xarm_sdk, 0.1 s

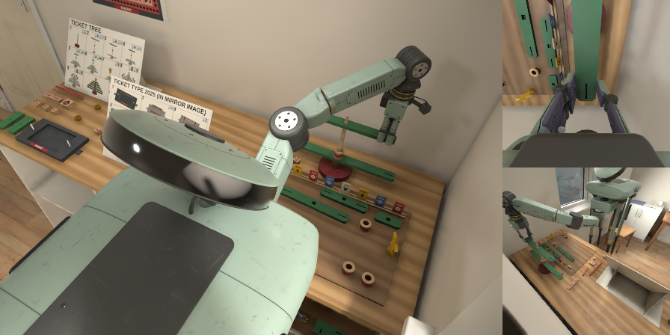R 815 -200 228, 0 0 -100, 100 -1 0, 33. Base. Camera -133 -242 986, 60 33 -73, 48 -88 0
arm.set_servo_cartesian([815.1, -199.7, 228.3, -179.8, -0.1, 89.5])
arm.set_gripper_position(237)
base.move(0.0, 0.0, 0.0)

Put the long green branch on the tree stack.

arm.set_servo_cartesian([815.1, -199.7, 194.3, -179.8, 0.0, 89.3])
arm.set_gripper_position(141)
base.move(-0.1, 0.1, 0.0)
